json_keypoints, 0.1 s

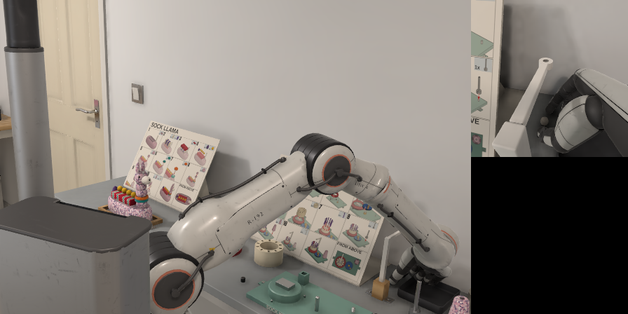R 733 -371 843, 27 46 -84, 89 -45 4, 17, tips 21 39 176, 22 94 178, 9 62 103, -14 57 93, -31 57 82. Base. Camera -608 -402 1552, 89 36 -29, 39 -92 3
{"arm": {"points": [700.9, -426.8, 944.0, 716.8, -362.8, 842.0, 750.1, -379.7, 843.5], "thumb": [21.0, 39.2, 176.4], "index": [21.8, 94.0, 178.4], "middle": [8.6, 61.7, 103.5], "ring": [-13.8, 56.5, 92.8], "little": [-31.1, 56.8, 82.4]}, "base": [0.0, 0.0, 0.000]}

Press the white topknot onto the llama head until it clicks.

{"arm": {"points": [702.1, -426.3, 944.5, 716.7, -362.9, 841.9, 750.2, -379.5, 843.3], "thumb": [21.0, 39.3, 176.5], "index": [21.3, 93.6, 178.3], "middle": [8.6, 61.9, 104.7], "ring": [-13.8, 56.7, 93.4], "little": [-30.5, 56.8, 83.2]}}
